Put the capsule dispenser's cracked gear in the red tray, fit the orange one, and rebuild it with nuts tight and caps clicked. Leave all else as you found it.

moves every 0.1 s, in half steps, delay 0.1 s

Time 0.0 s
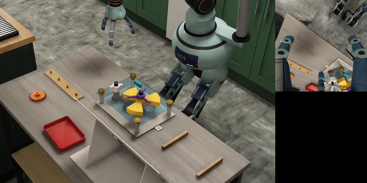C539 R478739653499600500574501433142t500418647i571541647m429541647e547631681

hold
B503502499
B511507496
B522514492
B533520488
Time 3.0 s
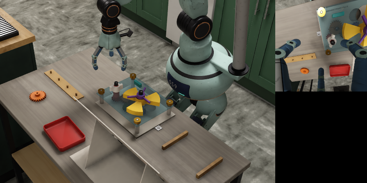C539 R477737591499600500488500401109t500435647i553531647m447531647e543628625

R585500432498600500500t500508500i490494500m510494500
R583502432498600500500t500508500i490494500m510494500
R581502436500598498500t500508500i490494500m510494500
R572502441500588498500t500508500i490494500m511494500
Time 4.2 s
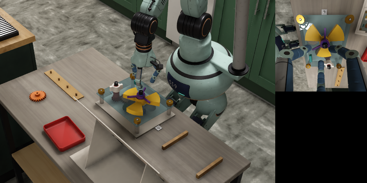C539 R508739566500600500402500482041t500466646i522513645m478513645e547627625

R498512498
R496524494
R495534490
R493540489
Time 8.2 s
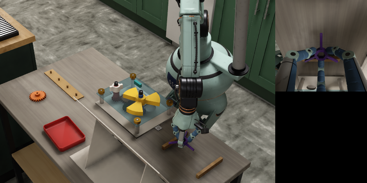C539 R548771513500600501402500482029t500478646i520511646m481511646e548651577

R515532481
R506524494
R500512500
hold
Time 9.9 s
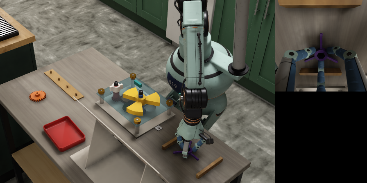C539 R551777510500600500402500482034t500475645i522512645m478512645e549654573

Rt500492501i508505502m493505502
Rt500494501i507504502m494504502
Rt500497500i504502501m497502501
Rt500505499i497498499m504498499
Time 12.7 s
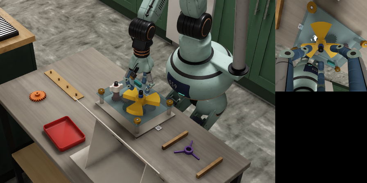C539 R506743563500600499435501576053t500466647i530517647m470517647e544628621

hold
R502514498
R502528498
R502538500
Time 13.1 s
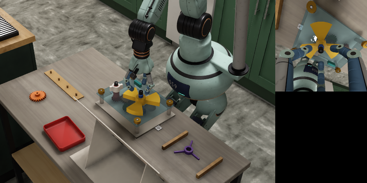C539 R506746563500600500435500576053t500466647i530517647m470517647e543629619

R502542500
R500540500
R500532500
R500528500
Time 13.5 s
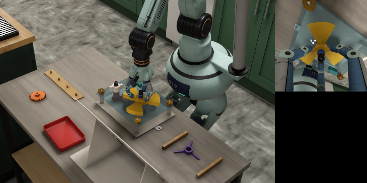C539 R507755563500600500435500576053t500466647i530517647m470517647e540631614

R502524500
R500514500
hold
hold
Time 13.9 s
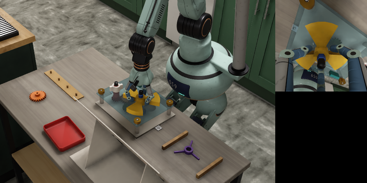C539 R507758563500600500435500576053t500466647i530517647m470517647e539632612

Rt500506500i495497500m506497500
Rt500512500i490494500m511494500
Rt500512500i490494500m511494500
Rt500502499i498499499m503498499
Rt500504498i494496497m506496497
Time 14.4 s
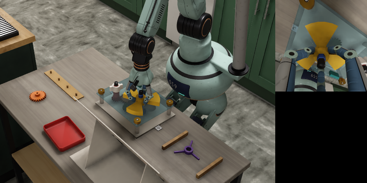C539 R507758563500600500435501576036t500475647i523514647m477513647e539632612

Rt500508496i489493494m511493494
Rt500511496i486492494m514492494
Ri487493495m513493494
hold
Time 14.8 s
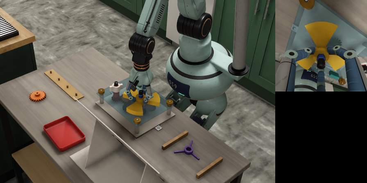C539 R507758563500600500435501576034t500475646i522513646m478512646e539632612

hold
R500484500
R500466500
R502452500
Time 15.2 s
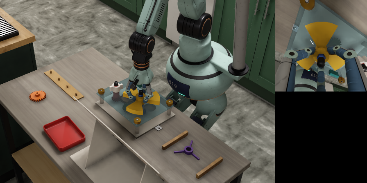C539 R507755563500600499435501576034t500475646i522513646m478512646e540631615

R502446500
R500444500
R498444502
R493448508
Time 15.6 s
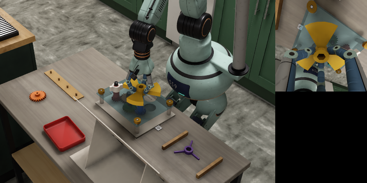C539 R507744563500600499435501576034t500475646i522513646m478512646e544629620

R485456515
R469478536
R452502557
R441514568
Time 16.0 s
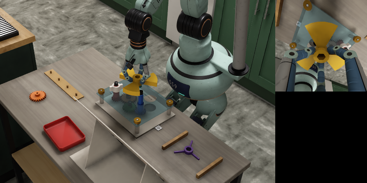C539 R500737570500600499435501576034t500475646i522513646m478512646e547627625

R436518576
R434520577
R434520577
R432520579
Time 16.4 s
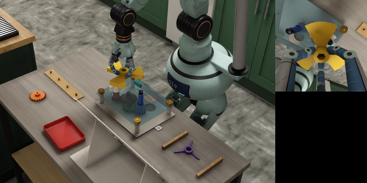C539 R488741585501600499435501576034t500475646i522513646m479512646e545627626

R432524577
R437534574
R443546568
R454554555
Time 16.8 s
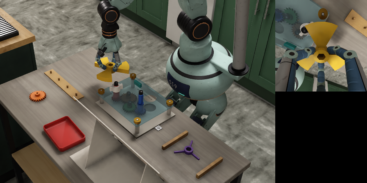C539 R473747602501600499435501576034t500475646i522513646m479512646e538629624

R465560542
R476566526
R485568517
R491564511
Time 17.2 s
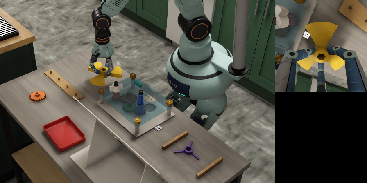C539 R466763611501600500435500576034t500475646i522513646m479512646e522636622

R496558506
R498544502m512492495
R500528500
R500512500
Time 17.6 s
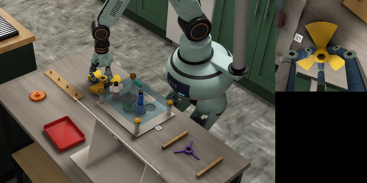C539 R465773611500600500435500576034t500475646i522513646m478512646e516640621

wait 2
Rt500508497i491494496m509494496
Rt500503499i497498499m503498499
Rt500499500i501501500m499501500
Rt500497500i503502500m497502500
Rt500495500i504502500m496502500
R500502500t500491500i507504500m493504500
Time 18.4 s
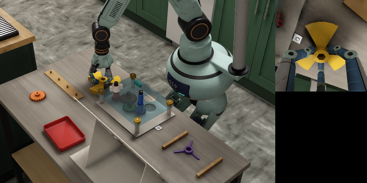C539 R465774611500600500435500576039t500473646i524514646m476514646e515640620

Rt500494500i505503500
Rm497502500
Rm499501500
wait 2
R500484500
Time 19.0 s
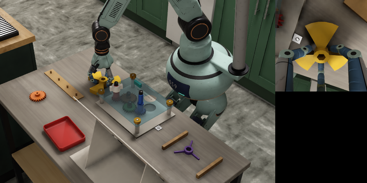C539 R465774611500600500435500576052t500466646i530517646m470517647e515641620

R500466500500502500500m501500500
R500448500500506500500t500505499i494496499m507496498
R502438498500510500500t500500501i500499500m501500500
R509432485500516500500t500507499i492495498m509495498
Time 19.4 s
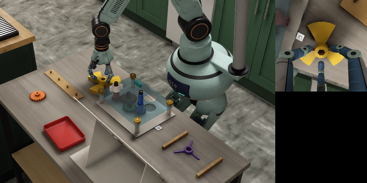C539 R465767611500600500437500577050t500467646i529517646m472516646e520637622

R518430467500520500500t500499501i502501501m498501501
R530444444502522500500i502501501
R539458427502522500500
R544464419500520498500t500498500
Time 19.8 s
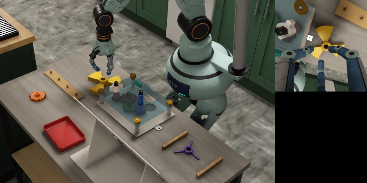C539 R469753604499600500448499586045t500469647i527515646m474515646e531632623

R544466421498520498500
R537476433498518500500
R530488448500514500500
R518508467
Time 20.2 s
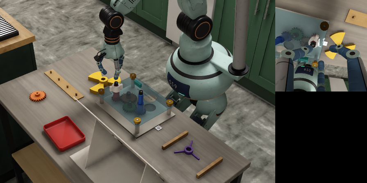C539 R479746588499600501462499592049t500467647i528516647m472516647e538630622

R507522484498504498500
R502518494
R500506500500500500500
hold
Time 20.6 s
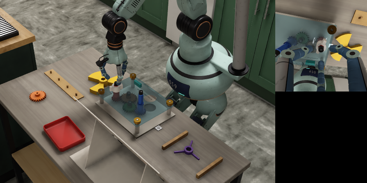C539 R481748583500600500466500594049t500467647i528516647m472516647e537630620

hold
R500516500500498500500
R500534500
R500540500500496500500
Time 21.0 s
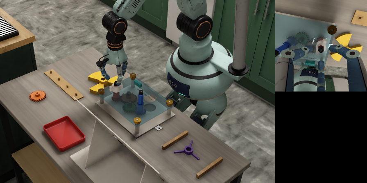C539 R481750583500600501465499594049t500467647i528516647m472516647e536631619

R502538500
R502534500
R500528500
R500516500
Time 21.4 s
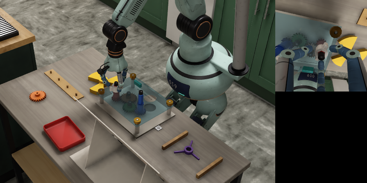C539 R481758583500600501463499593049t500467647i528516647m472516647e532633616

hold
hold
Rt500506500i495497500m505497500
Rt500512500i489494500m510494500
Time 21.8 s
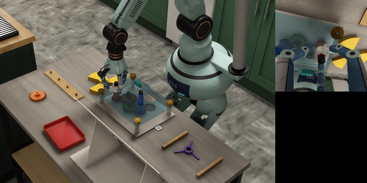C539 R481760583500600501463499593049t500467647i528516647m472516647e531634616

Rt500512500m511494500
Rt500502499i497498499m503498499
Rt500505498i493496497m507496497
Rt500509496i488493494m511493494
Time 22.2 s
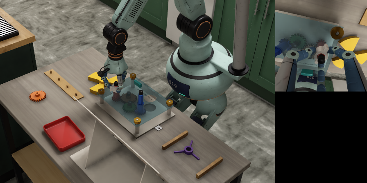C539 R481760583500600500463499593032t500476647i521512647m480512647e531634616

Rt500511496i487492494m513493494
hold
hold
Rm511493495
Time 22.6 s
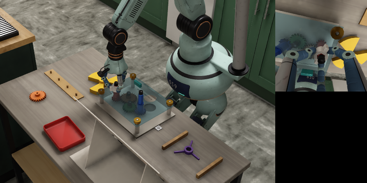C539 R481760583500600501463499593029t500477646i520512646m481511646e531634616

R498490500
R498474500
R500460500
R500448500
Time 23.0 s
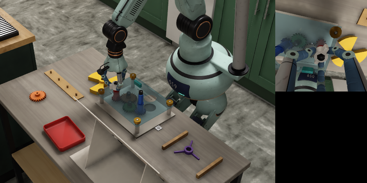C539 R481756583500600500463499593029t500477646i520512646m481511646e532633617

R498444498
R494448496
R481470485t500510496i489491494
R464502469500502500500
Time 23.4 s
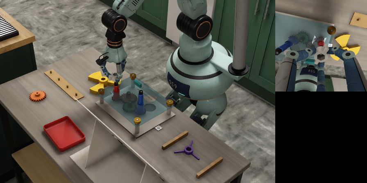C539 R480745582499600500463500593029t500477646i520512646m481511646e538630621

R447530454
R436546443
R430552439500502500500
R428552439
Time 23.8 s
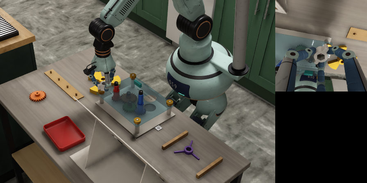C539 R466753570500600501465499594029t500477646i520511646m481511646e523640610

R432556443
R441562450498502502500
R459566463
R476564478
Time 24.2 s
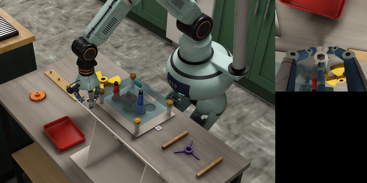C539 R454765560501600501466499594029t500477646i520511646m481511646e512650602

R489554489
R498538498
R500522500
hold
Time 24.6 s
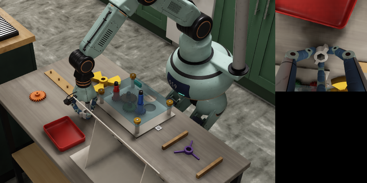C539 R452775558500600500466500594029t500477646i520511646m481511646e507658597

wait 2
Rt500508497i492493496m508495496
Rt500503499i497498499m503498499
Rt500499500i501501500m499501500
Rt500497500i503501500m497502500
Rt500495500i504502500m496502500
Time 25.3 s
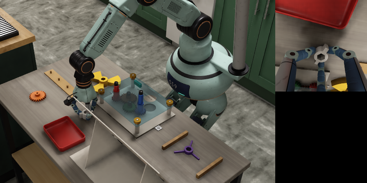C539 R452775558500600500466500594032t500476646i521512646m480511646e507658597

Rt500491500i508504500m491505500
Rt500493500i506504500m493504500
hold
hold
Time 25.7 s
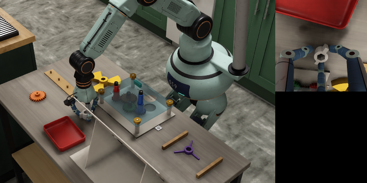C539 R452776558500600500466500594048t500467646i528516646m473516646e506658597

hold
hold
R500484500
R500466500t500504500i496498500m503498500
R502448502500508500500
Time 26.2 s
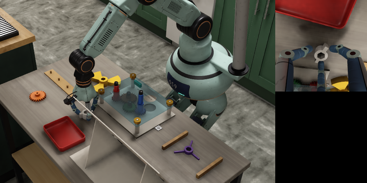C539 R452772558500600500466500594049t500468646i528516646m472516646e508656598

R504434504500520500500t500504500
R513420513500534500500t500500501i500500501m500500501
R524414524500546500500t500505499i494497499m506497499
R539422541500552500500t500502500i498499500m502499500
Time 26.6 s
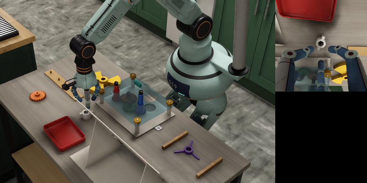C539 R454758560499600500485500599043t500471647i525515647m474515646e513650602

R552438554502552498500t500507498i492495497m508496497
R563460565502548498500t500500501i501500501m499500501
R569480571500546500500i502501501
R571490573500544500500t500497501
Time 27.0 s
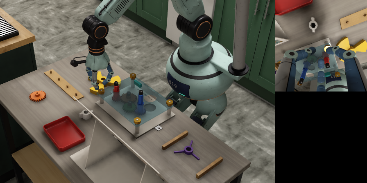C539 R466746572499600500523500597033t500475646i521512646m479512646e525637612

R571494573502540498500
R571498573502538498500
R573498573502540498500
R573498573502540498500
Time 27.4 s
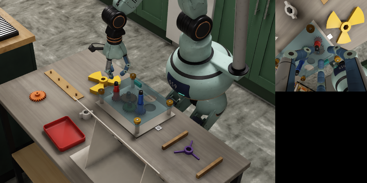C539 R482745589499600500552501585038t500473647i523513647m477513647e539629622

R569502571500538498500
R558520558500532498500
R545538545502524498500
R524542526502512500500
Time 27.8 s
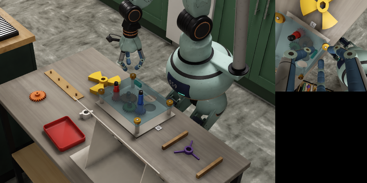C539 R496748603500600499573501568038t500473647i523513647m477513647e552625630

R509536509502504500500
R502522502
R500508500
hold
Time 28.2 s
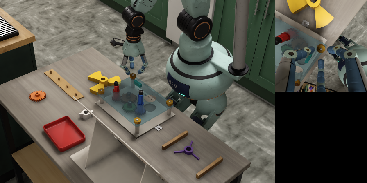C539 R499754605500600500576500565038t500473647i523513647m477513647e550626629

hold
R498514500
R498528502
R500534502
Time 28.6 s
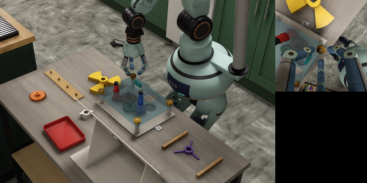C539 R498756605500600500576500565038t500473647i523513647m477513647e549626629

R500530500
R500516500
hold
R500500500
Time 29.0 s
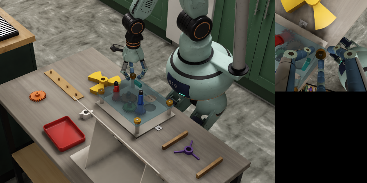C539 R498761605500600500576500565038t500473647i523513647m477513647e544627626

Rt500506500i495497500m506497500
Rt500512500i489494500m511494500
Rt500512500
Rt500504498i494497497m506497497
Rt500509494i490494493m512493492
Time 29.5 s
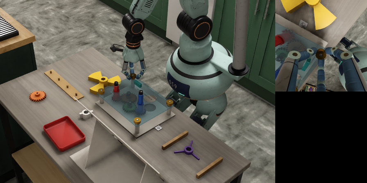C539 R498761605500600500576500565023t500480648i517510648m483510648e544627626

Rt500515491i482489488m519489487
Rt500516492i482490489m519489488
hold
hold
R500498500500452500500
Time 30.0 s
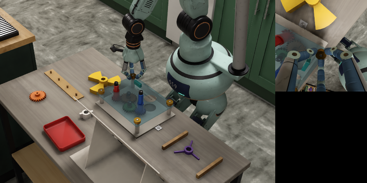C539 R498762605500600500576500565021t500480646i516509645m484509646e543627626

R500498500498402500500
R500498500498386498500
R500498500500386500500
R500498500500384500500i484488490m519492489
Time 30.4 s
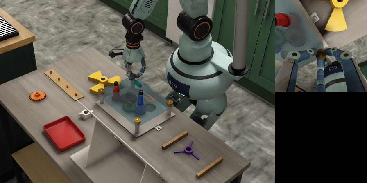C539 R498762605500600500528500596021t500481646i515510645m483507646e543627626

R502498502498384500500
R500498500498384498500
R500498500500384498500
R500498500500384500500
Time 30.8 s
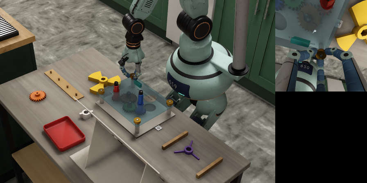C539 R498761605500600500443500582021t500481646i515510645m484508645e543627626

R502498500498384500500
R502498500498384500500
R500498500500384500500i484487489m519492489
R500498500500384498500
